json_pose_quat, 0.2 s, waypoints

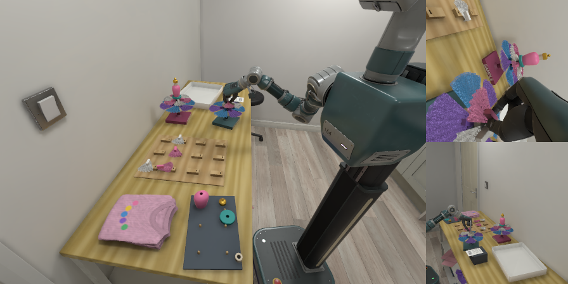R 315 -578 158, -1 -49 -87, 100 -5 2, 0, tips 15 36 124, 16 57 125, 7 44 65, -10 42 58, -21 41 53. Base. Camera 526 435 634, -10 -79 -60, -99 11 2
{"arm": {"position": [0.315, -0.578, 0.158], "rotation": [0.182, 0.703, 0.663, -0.178], "gripper": 0.000, "thumb": [0.015, 0.036, 0.124], "index": [0.016, 0.057, 0.125], "middle": [0.007, 0.044, 0.065], "ring": [-0.010, 0.042, 0.058], "little": [-0.021, 0.041, 0.053]}, "base": [0.000, 0.000, 0.000]}

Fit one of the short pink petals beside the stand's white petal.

{"arm": {"position": [0.315, -0.579, 0.155], "thumb": [0.016, 0.041, 0.123], "index": [0.017, 0.052, 0.124]}}
